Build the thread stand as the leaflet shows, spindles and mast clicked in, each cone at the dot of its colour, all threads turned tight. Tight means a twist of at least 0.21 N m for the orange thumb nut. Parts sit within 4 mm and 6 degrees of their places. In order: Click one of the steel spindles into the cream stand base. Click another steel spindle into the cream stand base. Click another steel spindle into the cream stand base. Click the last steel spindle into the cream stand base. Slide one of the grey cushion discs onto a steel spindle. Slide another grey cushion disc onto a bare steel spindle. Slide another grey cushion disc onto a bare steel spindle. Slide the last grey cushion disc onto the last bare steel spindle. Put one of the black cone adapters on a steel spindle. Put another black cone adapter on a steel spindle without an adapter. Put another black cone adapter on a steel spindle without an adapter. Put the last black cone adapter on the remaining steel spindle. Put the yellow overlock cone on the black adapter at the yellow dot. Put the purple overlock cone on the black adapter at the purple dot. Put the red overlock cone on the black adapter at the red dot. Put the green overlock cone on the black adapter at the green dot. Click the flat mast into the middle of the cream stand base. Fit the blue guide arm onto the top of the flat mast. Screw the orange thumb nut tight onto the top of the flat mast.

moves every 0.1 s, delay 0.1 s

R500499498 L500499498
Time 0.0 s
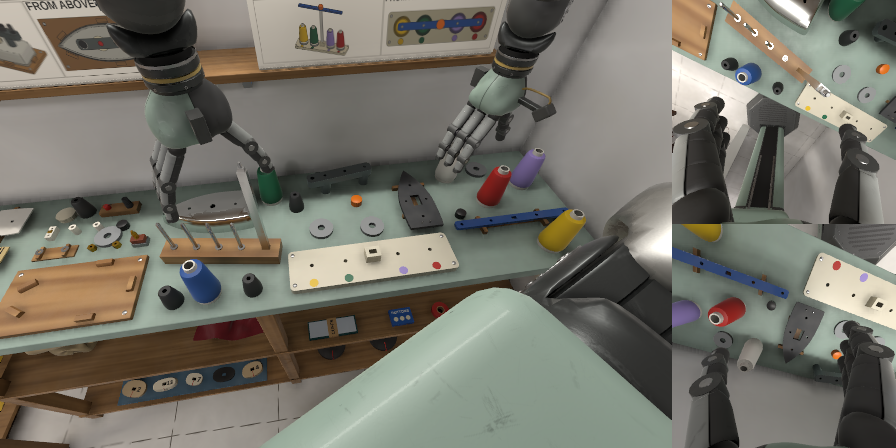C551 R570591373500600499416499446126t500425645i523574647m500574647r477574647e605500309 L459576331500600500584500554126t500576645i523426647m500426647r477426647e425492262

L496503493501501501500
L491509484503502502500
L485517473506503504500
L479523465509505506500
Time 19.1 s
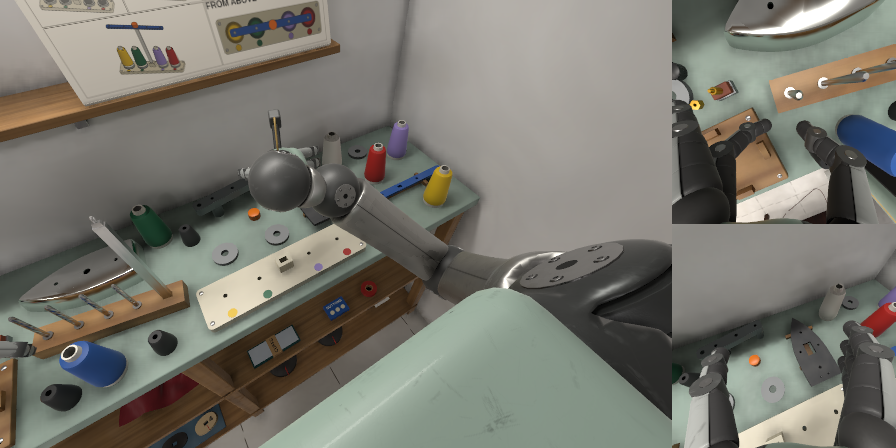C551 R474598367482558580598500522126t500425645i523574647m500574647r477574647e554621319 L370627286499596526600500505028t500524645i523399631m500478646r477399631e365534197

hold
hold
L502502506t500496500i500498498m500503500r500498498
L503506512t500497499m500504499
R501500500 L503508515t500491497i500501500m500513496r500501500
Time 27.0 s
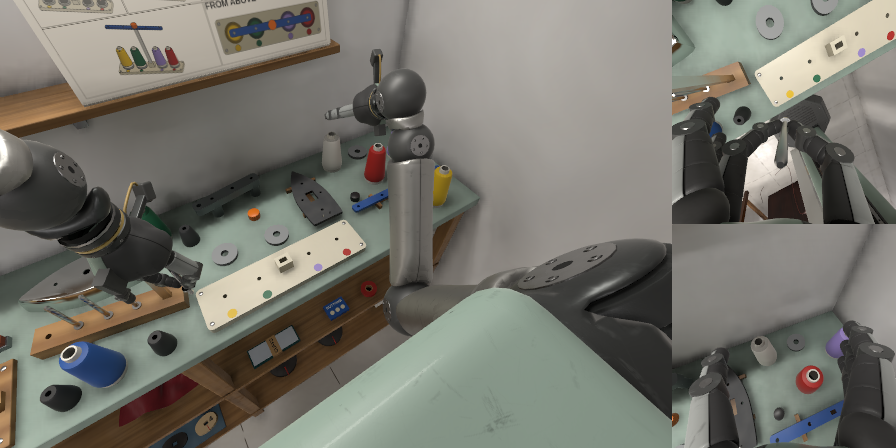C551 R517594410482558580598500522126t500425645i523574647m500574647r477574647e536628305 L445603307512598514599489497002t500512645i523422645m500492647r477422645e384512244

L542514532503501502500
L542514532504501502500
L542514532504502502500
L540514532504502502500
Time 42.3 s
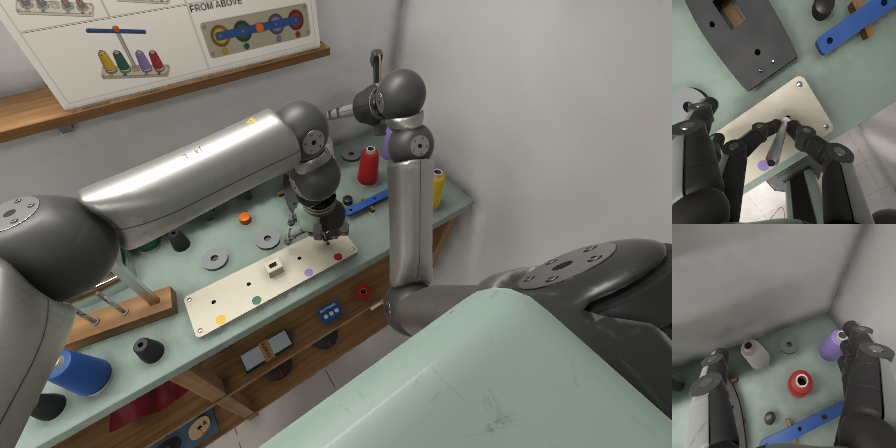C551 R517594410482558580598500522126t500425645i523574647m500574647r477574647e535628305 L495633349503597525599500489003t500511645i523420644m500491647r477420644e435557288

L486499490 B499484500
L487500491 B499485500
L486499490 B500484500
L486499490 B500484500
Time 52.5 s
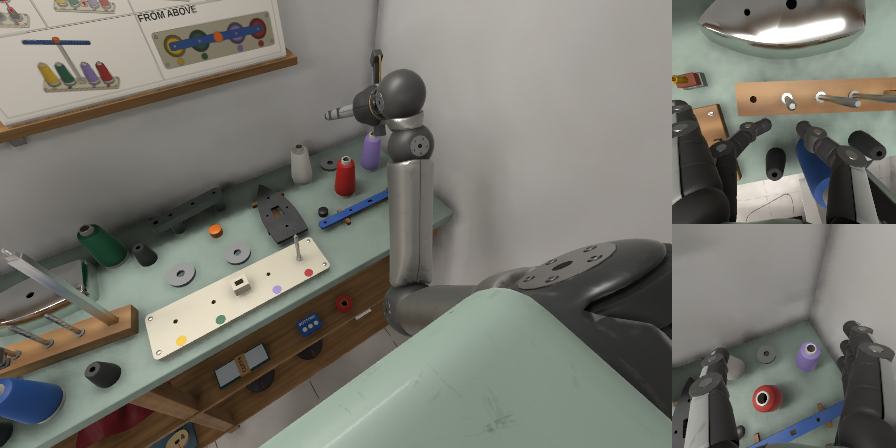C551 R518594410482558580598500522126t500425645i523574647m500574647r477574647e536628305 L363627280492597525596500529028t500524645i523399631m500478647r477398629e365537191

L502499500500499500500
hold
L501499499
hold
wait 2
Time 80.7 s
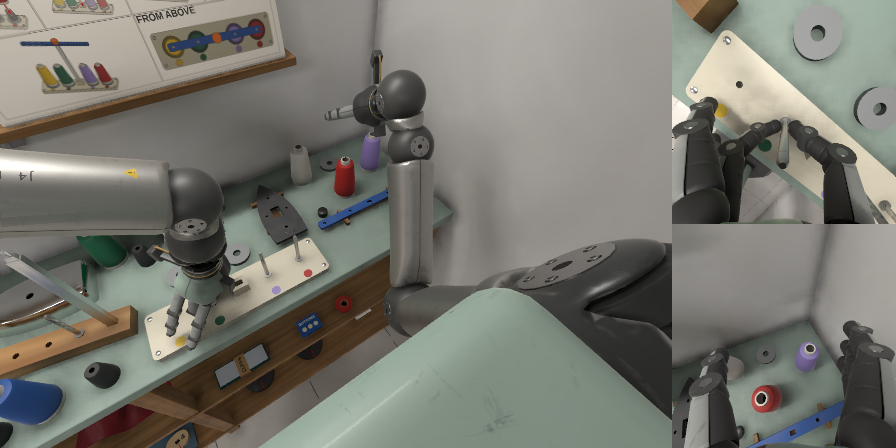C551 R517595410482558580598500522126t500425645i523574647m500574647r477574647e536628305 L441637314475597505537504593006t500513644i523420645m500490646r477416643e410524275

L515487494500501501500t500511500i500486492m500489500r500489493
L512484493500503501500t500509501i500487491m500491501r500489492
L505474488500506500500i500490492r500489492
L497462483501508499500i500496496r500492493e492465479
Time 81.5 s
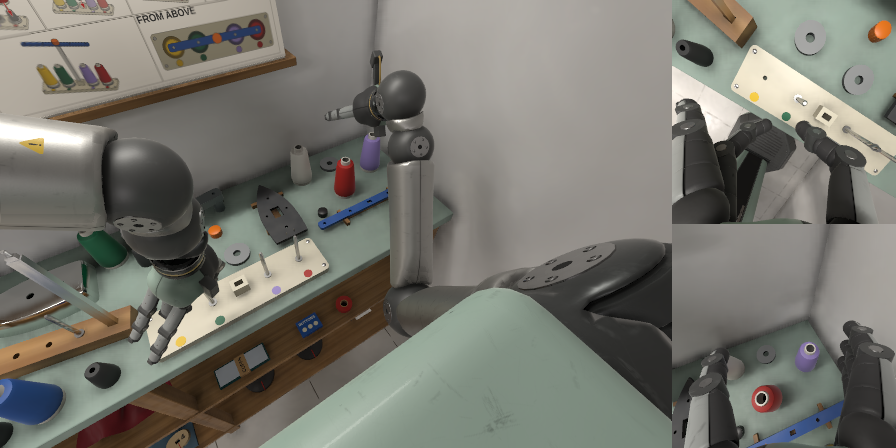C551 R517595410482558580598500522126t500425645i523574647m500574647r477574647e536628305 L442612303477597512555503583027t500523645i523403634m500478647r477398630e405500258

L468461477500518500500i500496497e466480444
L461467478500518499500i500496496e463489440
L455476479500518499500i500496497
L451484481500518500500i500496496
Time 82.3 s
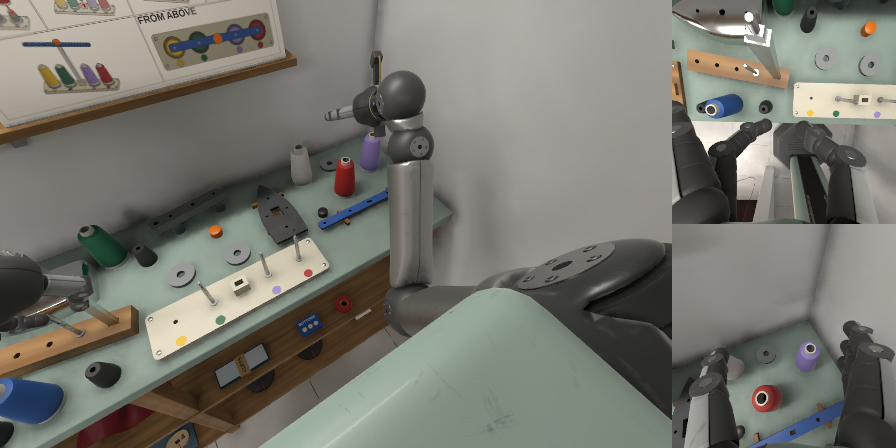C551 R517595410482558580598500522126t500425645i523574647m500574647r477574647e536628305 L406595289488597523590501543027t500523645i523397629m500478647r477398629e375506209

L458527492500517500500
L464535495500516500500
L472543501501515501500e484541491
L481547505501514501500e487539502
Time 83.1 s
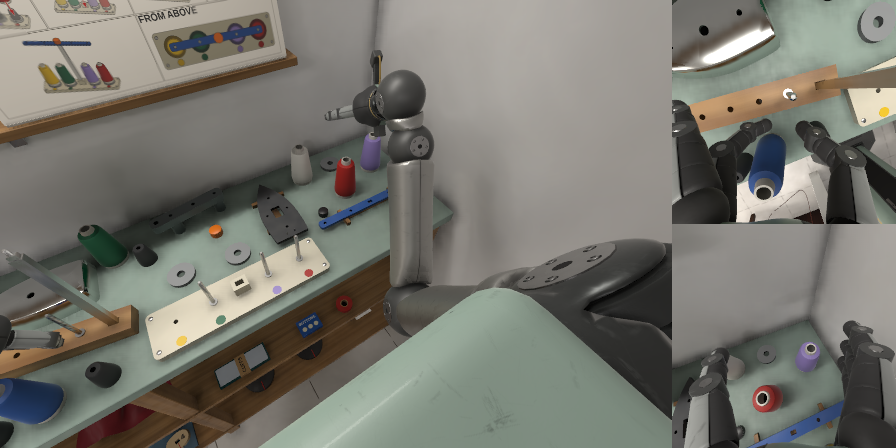C551 R517594410482558580598500522126t500425645i523574647m500574647r477574647e536628305 L383624289499597526600500505027t500523645i523399630m500478647r477398629e366530202

L501502501
L501500500
hold
hold
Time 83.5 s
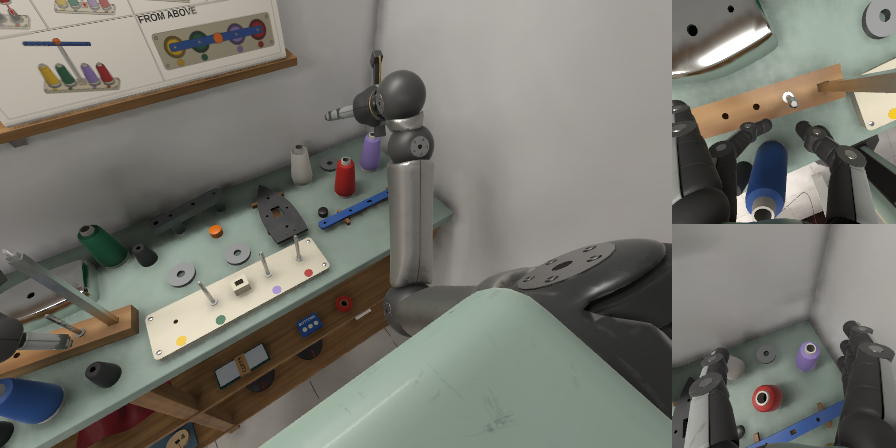C551 R517594410482558580598500522126t500425645i523574647m500574647r477574647e536628305 L383627289499597526600500503027t500523645i523399630m500478647r477398629e365533203

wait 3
L502499500
L502499501
hold
hold
L501499499
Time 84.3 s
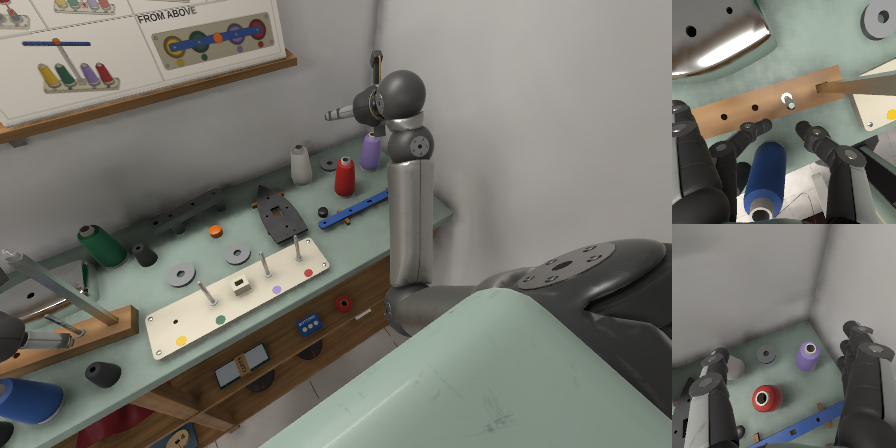C551 R517595410482558580598500522126t500425645i523574647m500574647r477574647e536628305 L384627290499596526600500504027t500523645i523399630m500478647r477398629e365533203

L501500500t500499500i500499499m500502500
L501504506m500503499
L501510512t500494498i500501500m500511496r500502502
L501513516t500498500i500498498m500502500r500499500
L501512515t500496499i500498498m500506499r500501501
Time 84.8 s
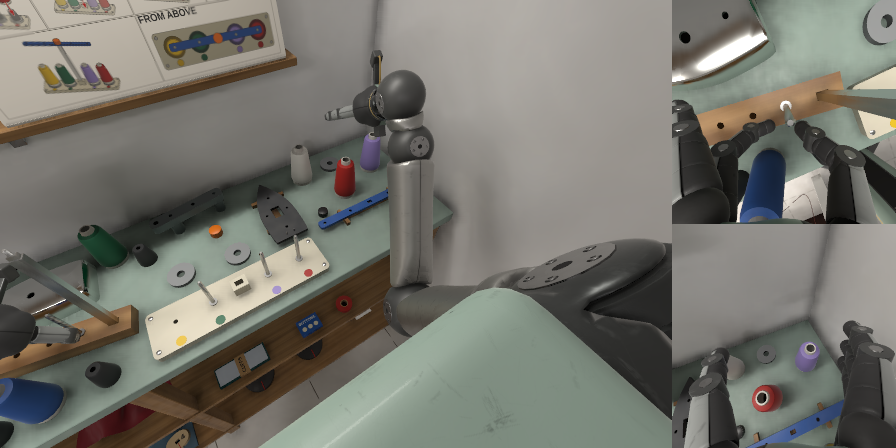C551 R517594410482558580598500522126t500425645i523574647m500574647r477574647e536628305 L384630293499597526600500504018t500520644i523401632m500485645r477398630e365534207

L501508511t500501501m500496502r500499499
L501504505t500501501i500496496m500497501
Lt500501501
Li500497498
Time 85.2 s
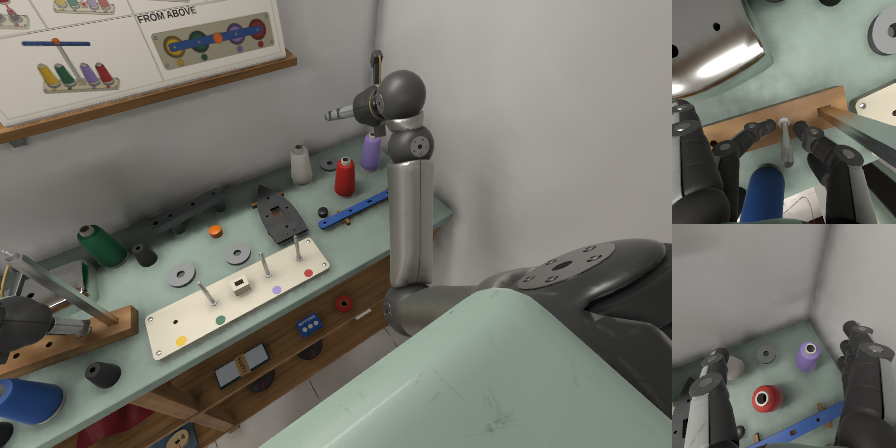C551 R518595410482558580598500522126t500425645i523574647m500574647r477574647e536628305 L384634298499597526600500503020t500520645i523401632m500483646r477398629e365535213

hold
L501500500i500497497
hold
hold
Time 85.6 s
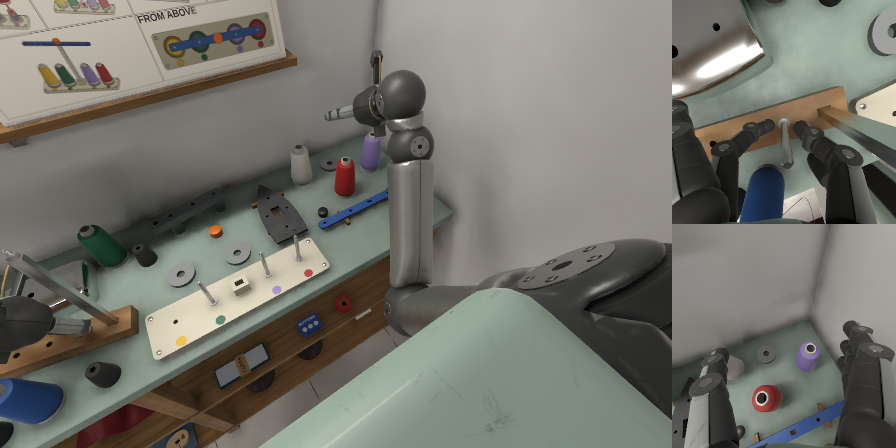C551 R517595410482558580598500522126t500425645i523574647m500574647r477574647e536628305 L384634298499596526600500504021t500520645i523398629m500482646r477397629e365535213

hold
L500500499t500497500m500503500
Lt500495500m500504500
L500500499t500495500m500504500
Lt500495500m500504500
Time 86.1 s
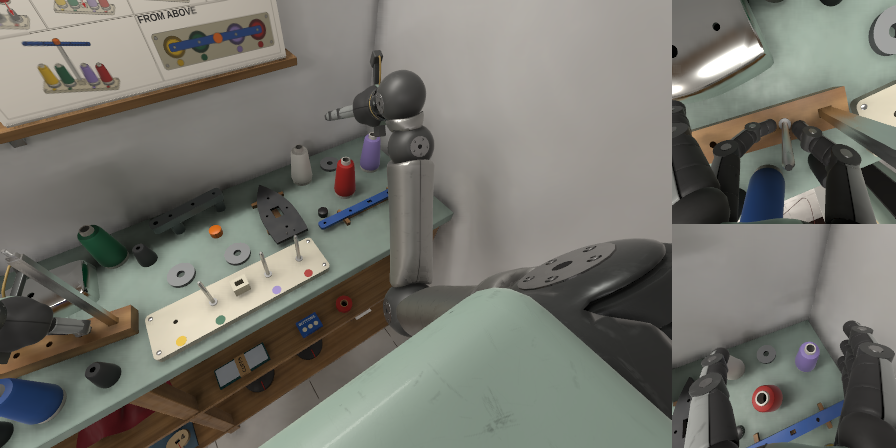C551 R517595410482558580598500522126t500425645i523574647m500574647r477574647e536628305 L384634298499596526600500504015t500517645i523397629m500484646r477397629e365535213

Lt500495500m500504500
Lt500495500m500504500
Lt500495500m500504500
Lt500495500m500504500
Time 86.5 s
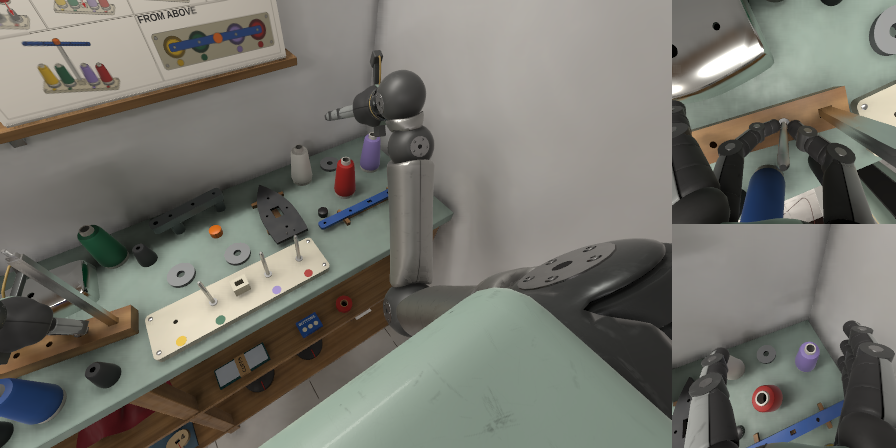C551 R517595410482558580598500522126t500425645i523574647m500574647r477574647e536628305 L384634298499596526600500504006t500512645i523397629m500488646r477397629e365535213

Lt500498499m500503499
Lt500494497i500504503m500510495r500504503
Lt500489494i500506505m500517491r500506505
Lt500488494i500506505m500518491r500506505
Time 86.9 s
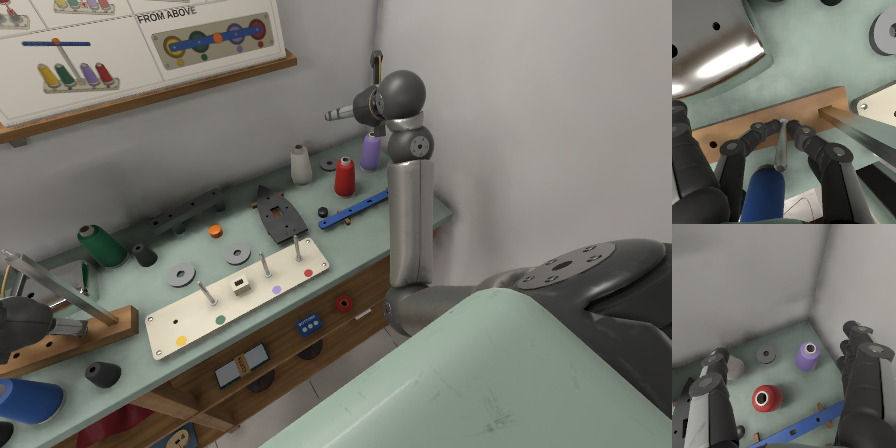C551 R517595410482558580598500522126t500425645i523574647m500574647r477574647e536628305 L384634298499596526600500504003t500511645i523399631m500490646r477399631e365535213

L501498499t500488494i500506505m500518491r500506505
L501492499i500506505r500506505
L500484499i500507505r500507505
L501478498500498501500t500489495i500507504r500507504
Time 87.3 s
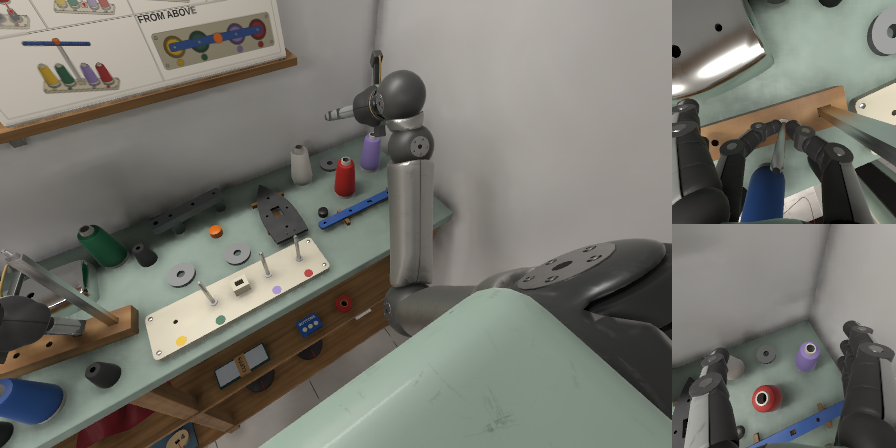C551 R518595410482558580598500522126t500425645i523574647m500574647r477574647e536628305 L384632297499596526600500504002t500510644i523406636m500490646r477406636e365535212

L502474496500496500500i500507504r500507504
L506466493502492499500i500507504r500507504
L509460489503488499500i500507504r500507504
L515458487504485499500i500507504r500507504e503484483
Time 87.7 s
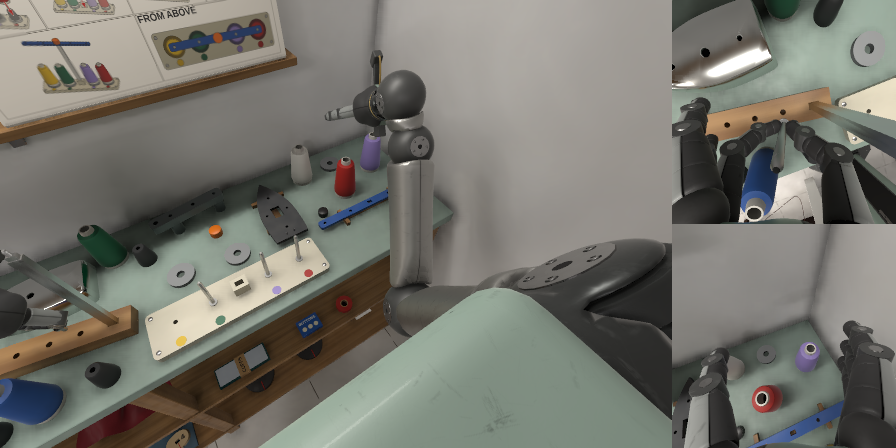C551 R518595410482558580598500522126t500425645i523574647m500574647r477574647e536628305 L385620295497596528599500513002t500510644i523415642m500490646r477415642e366531208

L520458487506483498500e505484485
L525462492506483498500
L529469499505483497500
L534476508503482497500
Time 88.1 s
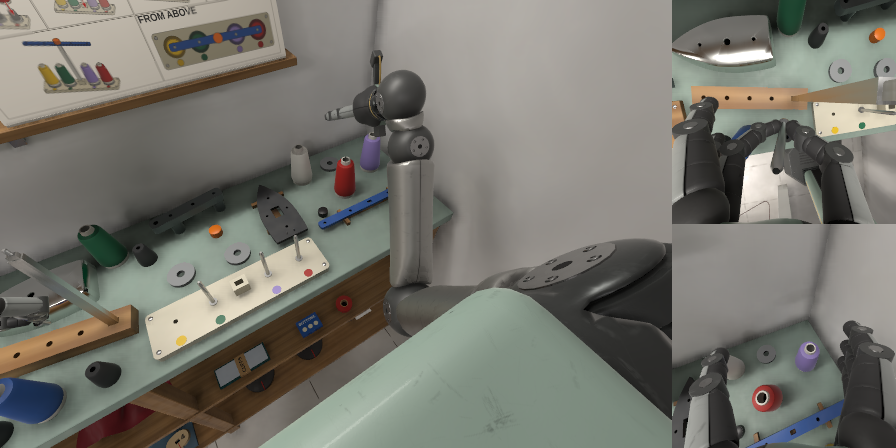C551 R517594410482558580598500522126t500425645i523574647m500574647r477574647e536628305 L394603292492593535593495536002t500510644i523421645m500490646r477421645e367525201

L536483515502482497500
L537491520500482497500e520470551
L537500523498481497500e527466557
L535509522497481498500e531474561
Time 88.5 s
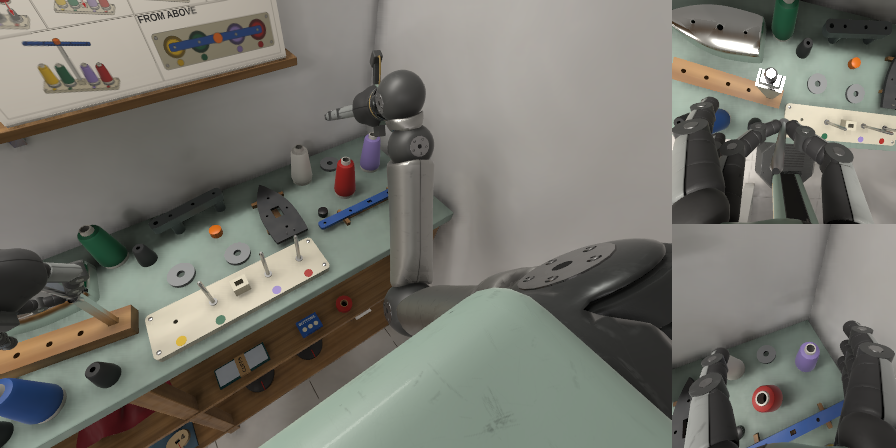C551 R517595410482558580598500522126t500425645i523574647m500574647r477574647e536628305 L409597298487593533579490560002t500510644i523421645m500490646r477421645e372514216

L531517519495482499500
L525527514494483500500
L520536508494483500500e531502551
L514542502494483500500e528507544
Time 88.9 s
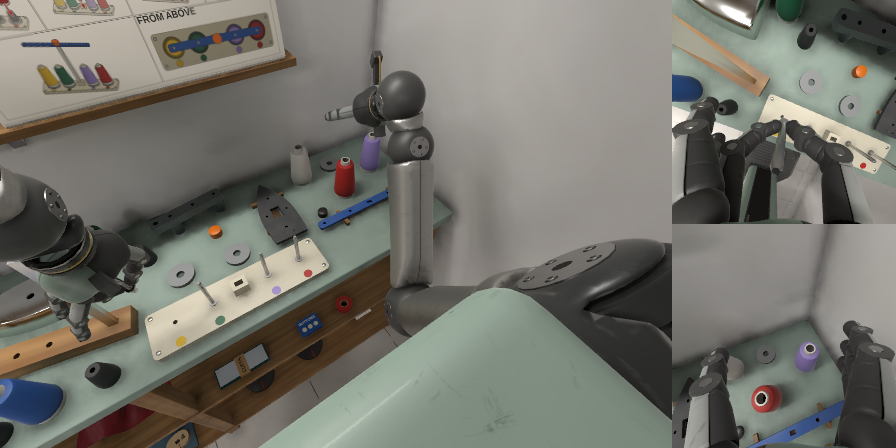C551 R517595410482558580598500522126t500425645i523574647m500574647r477574647e536628305 L421607306480596521560495580002t500510644i523421645m500490646r477421645e385508242

L509544498494483501500e520519540
L505542496495486501500e512526532
L502536496497490500500
L500522497499494500500
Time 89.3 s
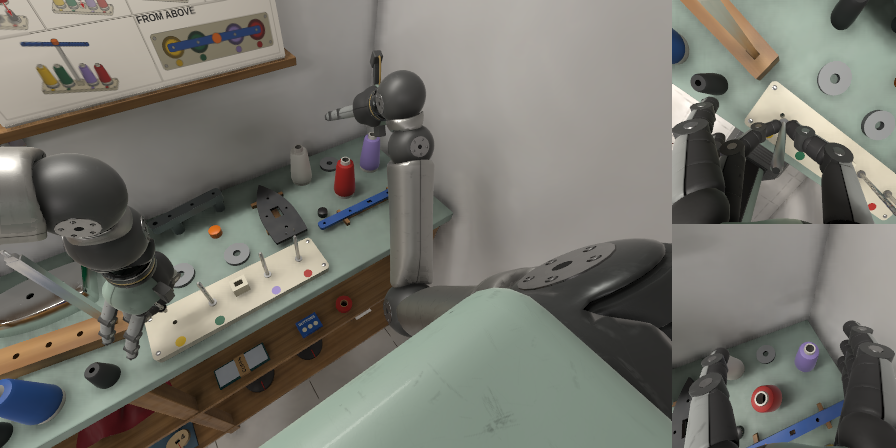C551 R517595410482558580598500522126t500425645i523574647m500574647r477574647e536628304 L424626305476597508541503591002t500510644i523421645m500490646r477421645e395514259

L500510497
L500502498
hold
L500499499
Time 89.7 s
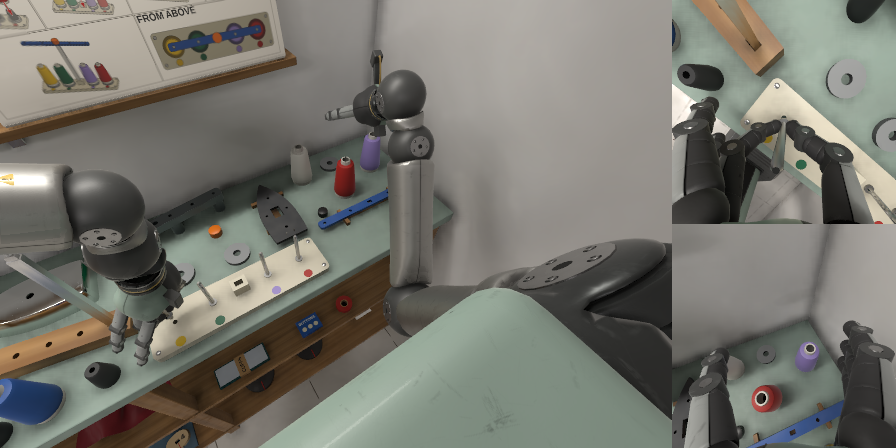C551 R517594410482558580598500522126t500425645i523574647m500574647r477574647e536628305 L425630305475597506537504593002t500510644i523421645m500490646r477421645e395519263

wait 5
L499499498
hold
hold
hold
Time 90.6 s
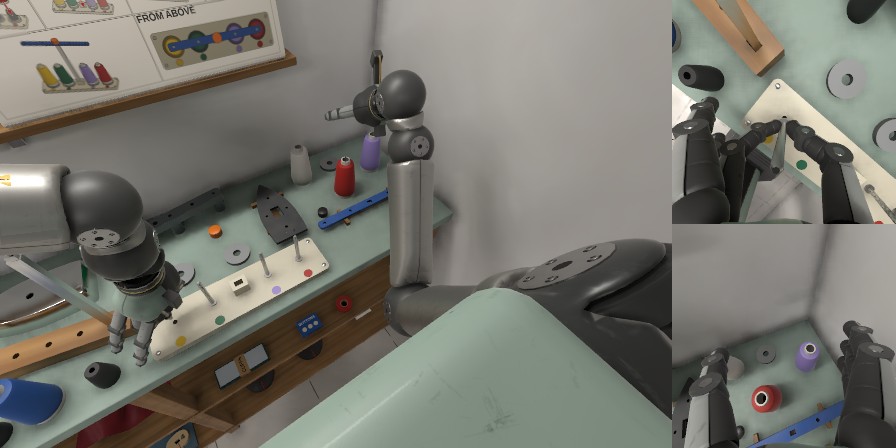C551 R517595410482558580598500522126t500425645i523574647m500574647r477574647e536628305 L424630305475597506537503593002t500510644i523421645m500490646r477421645e395519262

L500501499499499500500t500483491m500527485
L500503499497499500500t500478488m500534479
L500505499496500500500i500501500m500534478r500501500
L500505500t500478488
L500505499
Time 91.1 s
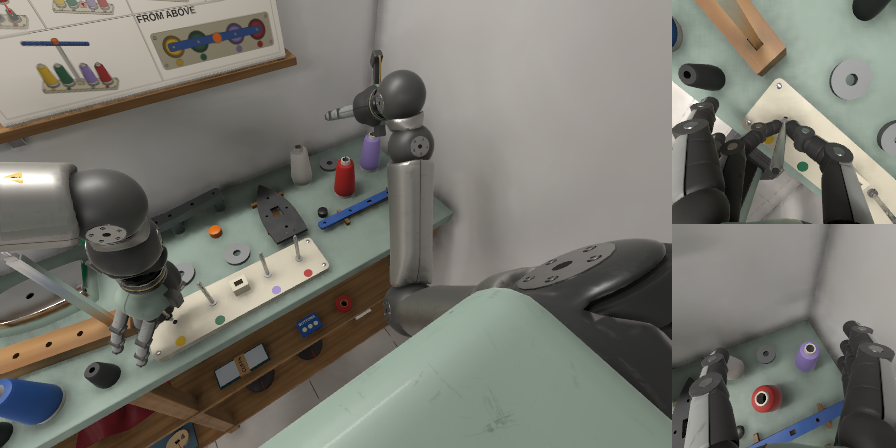C551 R517595410482558580598500522126t500425645i523574647m500574647r477574647e536628305 L424632305475597503537507593001t500510644i523421645m500491646r477421645e396520264

L500505499
L500505499
L500505499
L500505499
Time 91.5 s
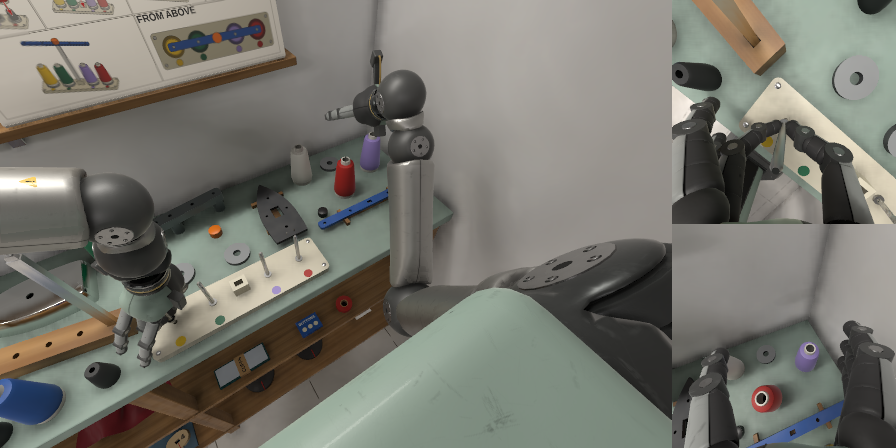C551 R517594410482558580598500522126t500425645i523574647m500574647r477574647e536628305 L424634305475597502537507593001t500510644i523422645m500491646r477422645e396521265

L500505499
L500505498
L500505498
L500504499
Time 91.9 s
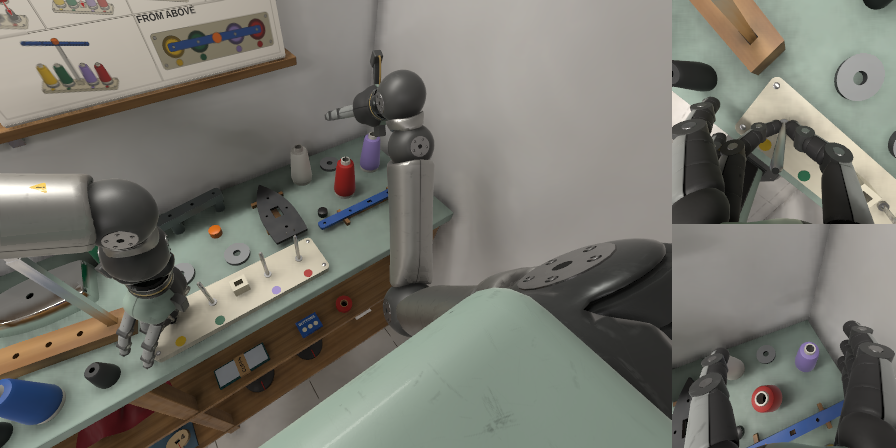C551 R517595410482558580598500522126t500425645i523574647m500574647r477574647e536628305 L424637305475597502537507593001t500510644i523422645m500491646r477422645e396524266

L499505499t500483491i500501501m500527485r500501501
L499505499t500489495i500503501m500518491r500503501
L499507499t500488495i500502501m500520490r500502501
L499509498t500486494m500523488
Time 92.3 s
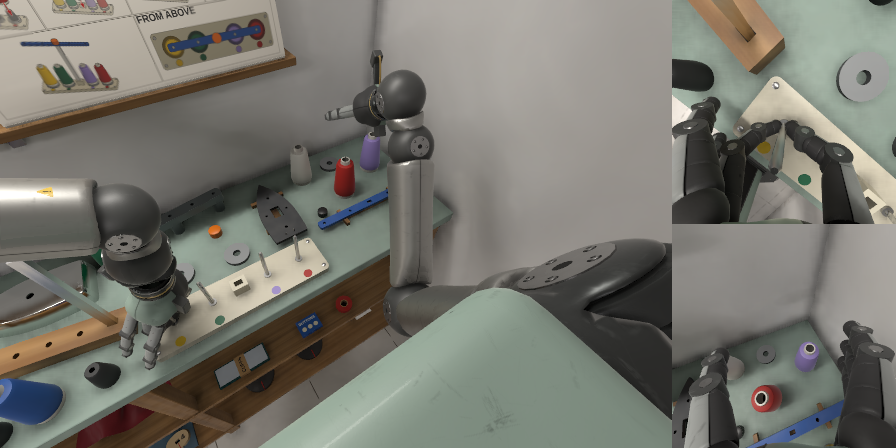C551 R517594410482558580598500522126t500425645i523574647m500574647r477574647e535628305 L424638305475597502537507593001t500510644i523423645m500490646r477423645e396524266

L499510498t500484492i500499499m500527485r500499499
L499512498t500481490m500530483
L499500499500500500500t500478488i500499499m500534480r500499499
hold
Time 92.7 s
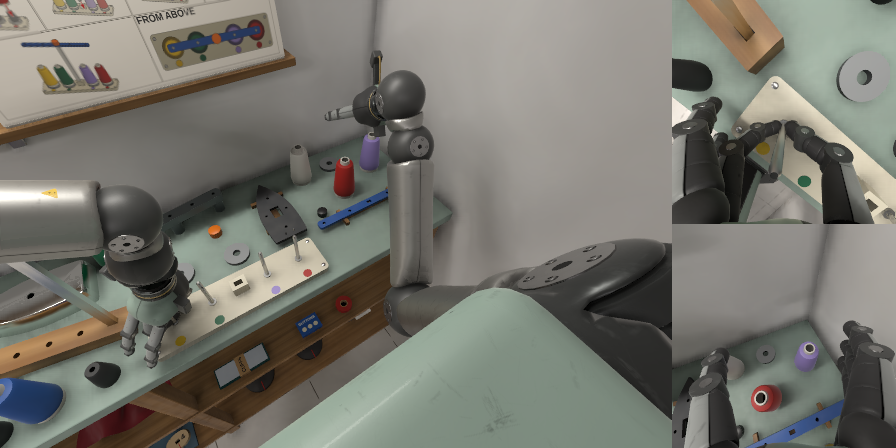C551 R517595410482558580598500522126t500425645i523574647m500574647r477574647e535628305 L424639306475597503537507593001t500509643i523424645m500490645r477424645e396525267

Li500499500r500499500
Lm500534479
hold
hold
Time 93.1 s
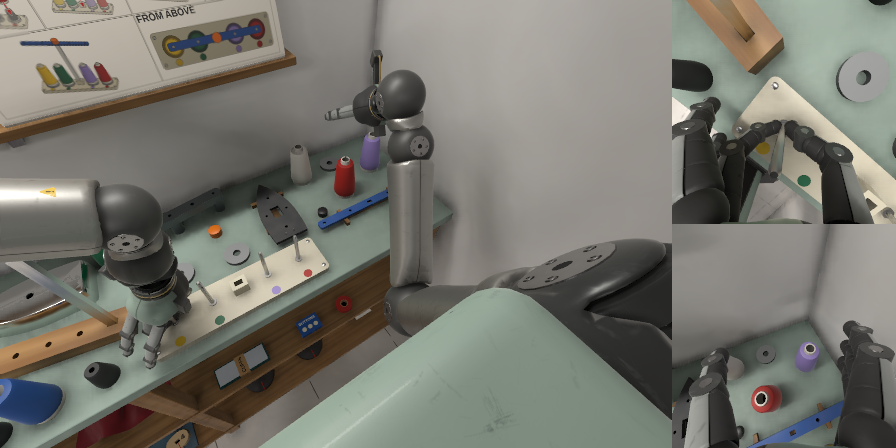C551 R517595410482558580598500522126t500425645i523574647m500574647r477574647e536628305 L424638305475597502537507593001t500509644i523422645m500490645r477422645e396525266

L499499498500500499500
L499497497
L499497498
hold
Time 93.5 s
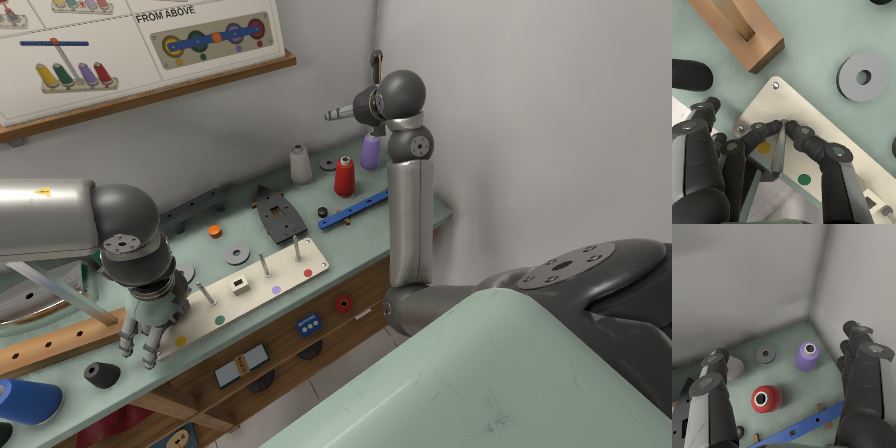C551 R517595410482558580598500522126t500425645i523574647m500574647r477574647e536628304 L424638305476597502537507593001t500510644i523422645m500491645r477422645e396524265

hold
L500497498t500488494m500518491
Lt500499500m500501500
Lt500501500m500499500
hold
Lt500500499m500500499
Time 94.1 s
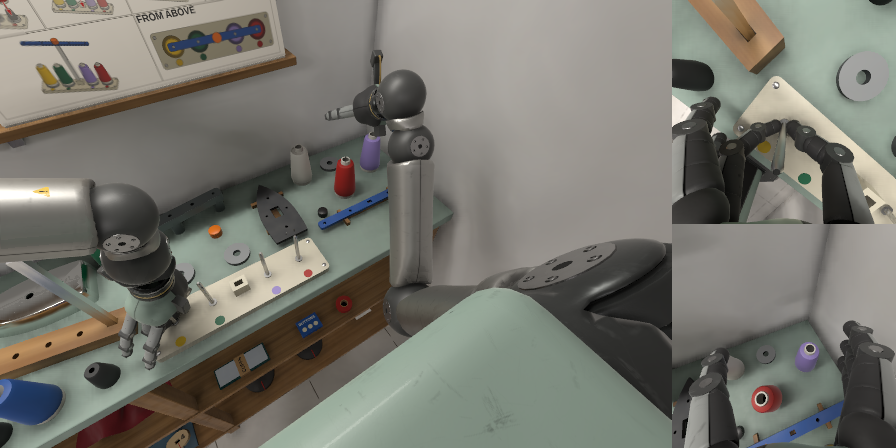C551 R517594410482558580598500522126t500425645i523574647m500574647r477574647e536628305 L424638305476597502537507593005t500512645i523422645m500489646r477422645e396524265

L501498499t500500499m500499499
L506495498t500504499i500498499m500495500r500498499
L513491497t500507500i500488493m500493501r500488493
L516489497i500486492r500486492
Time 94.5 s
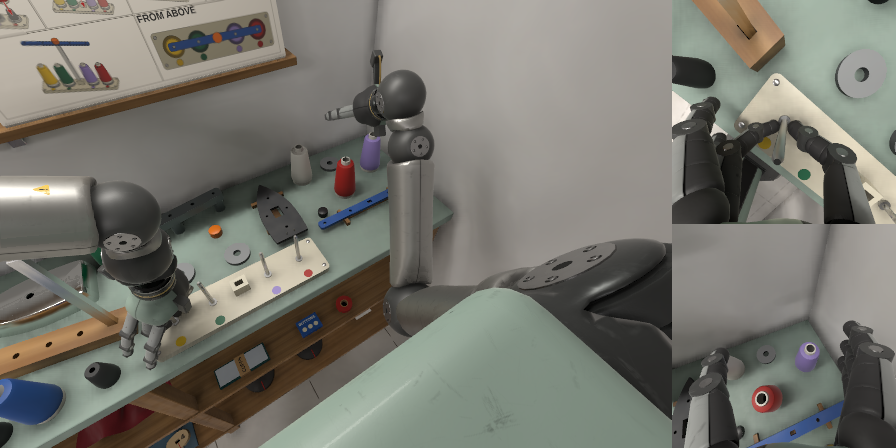C551 R517595410482558580598500522126t500425645i523574647m500574647r477574647e536628305 L426636304476597502537507593010t500514644i523421645m500486645r477421645e396524266

L517490498500501500500i500486492m500497501r500486492
L516491498500502500500i500489493r500486491
L518490498i500491493r500489492
L523486498501504500500i500492494r500493494
